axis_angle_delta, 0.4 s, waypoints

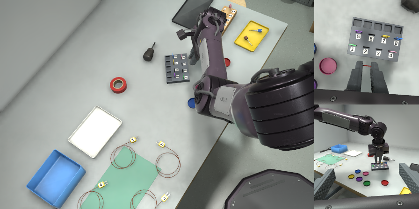R 406 -188 261, 28 96 -7, 96 -28 1, 110. L 577 186 80, 8 31 -95, 98 -19 3, 13. Camera -99 430 1125, 47 -6 -88, -32 -94 -11

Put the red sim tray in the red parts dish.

right position: 0.0 0.0 0.0; rotation: -0.67 -0.74 -0.09 0.1
left position: -1.0 -8.6 -0.2; rotation: -0.88 0.07 0.47 24.6; gripper: 1.0
